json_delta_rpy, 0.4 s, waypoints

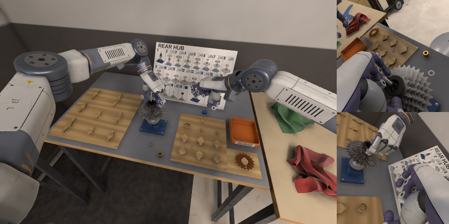R 590 -4 196, 10 18 -98, 49 85 21, 30, tips 16 16 107, 16 79 108, 6 44 75, -10 40 66, -21 39 60. L 591 197 140, -17 7 -98, 36 93 0, 27, tips 16 -18 107, 16 -76 108, 6 -44 74, -10 -40 65, -22 -40 57. Base. Head 13 45. Camera 129 19 591, 68 16 -71, 23 -97 0

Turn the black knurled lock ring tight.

{"right": {"position": {"x": -0.3, "y": -0.2, "z": -0.2}, "thumb": {"thumb_x": -0.4, "thumb_y": 0.5, "thumb_z": 0.1}, "index": {"index_x": -0.2, "index_y": -0.2, "index_z": -0.1}, "middle": {"middle_x": 0.0, "middle_y": -0.3, "middle_z": 0.3}, "ring": {"ring_x": -0.1, "ring_y": 0.1, "ring_z": -0.2}, "little": {"little_x": 0.2, "little_y": 0.4, "little_z": 0.0}}, "left": {"position": {"x": 0.3, "y": 0.2, "z": 0.7}, "rotation": {"roll": -0.5, "pitch": -0.5, "yaw": 49.1}, "thumb": {"thumb_x": 0.1, "thumb_y": 0.0, "thumb_z": -0.1}, "index": {"index_x": 0.1, "index_y": -0.5, "index_z": 0.0}, "middle": {"middle_x": 0.0, "middle_y": -0.1, "middle_z": 0.2}, "ring": {"ring_x": 0.0, "ring_y": 0.0, "ring_z": 0.5}, "little": {"little_x": 0.0, "little_y": 0.0, "little_z": 2.0}}, "base": {"forward": 0.0, "left": -0.1, "turn_left": 0.0}}
